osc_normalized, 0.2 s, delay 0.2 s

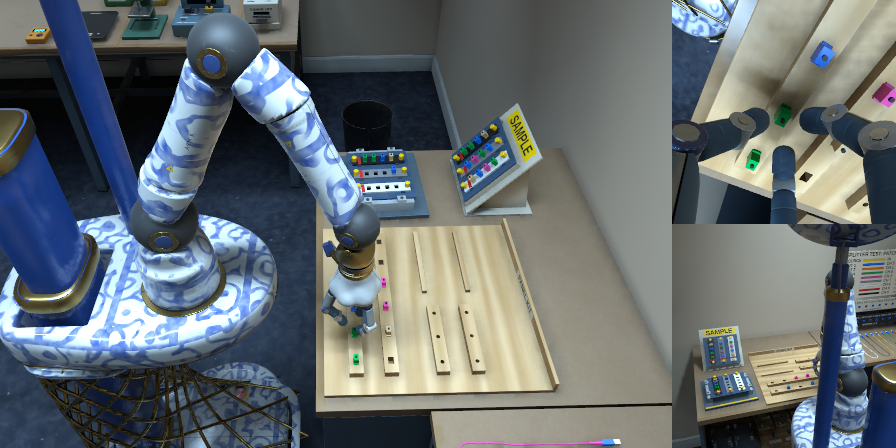R 383 -62 68, 0 1 -100, 100 1 0, 26, tips 0 -21 146, 18 11 146, -18 10 146. Base. Camera 349 -694 962, 0 70 -71, 100 -1 -1

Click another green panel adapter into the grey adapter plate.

[0.003, -0.001, -0.034, 0.000, 0.000, 0.000, 0.63, 0.000, 0.000, 0.000, 0.000, 0.000, 0.000, 0.000, 0.000, 0.000, 0.000, 0.000, 0.000]
